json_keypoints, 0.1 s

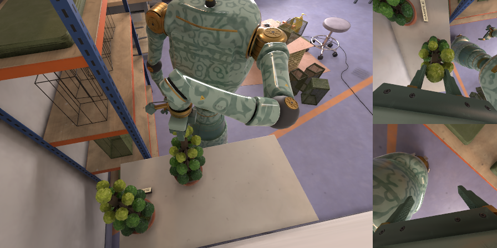R 28 -285 500, 0 1 -100, -1 -100 -1, 110. L 456 106 1173, 0 -1 -100, -95 -30 0, 42. Base. Camera 726 303 1715, -46 -31 -83, -49 87 -5
{"right": {"points": [27.6, -285.9, 619.7, 28.1, -219.5, 500.5, 26.9, -349.5, 499.0]}, "left": {"points": [455.8, 106.7, 1292.8, 426.4, 96.6, 1172.8, 485.4, 115.1, 1172.7]}, "base": [0.0, 0.0, 0.000]}

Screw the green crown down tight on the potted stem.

{"right": {"points": [27.8, -286.0, 619.8, 28.3, -219.7, 500.5, 27.1, -349.7, 499.1]}, "left": {"points": [456.1, 106.7, 1292.7, 420.8, 94.7, 1172.8, 491.3, 116.9, 1172.6]}}
